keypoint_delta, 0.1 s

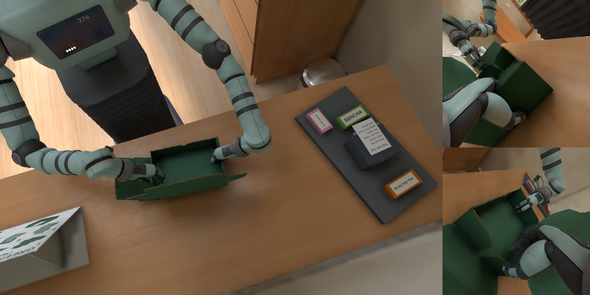R -250 898 219, 4 98 -20, 98 0 21, 22, tips 13 22 104, 18 58 106, 3 56 105. L -32 963 309, -12 99 -3, 97 12 22, 4, tips 10 -30 103, 18 -46 105, 3 -47 104. Base. Camera 983, -3 94 34, 100 3 0

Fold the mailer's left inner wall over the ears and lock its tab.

R500522499508499502490499498t500504500i500494500m500495500 L500502500495499500504500502t503482494i499515493m501505498 B500500500
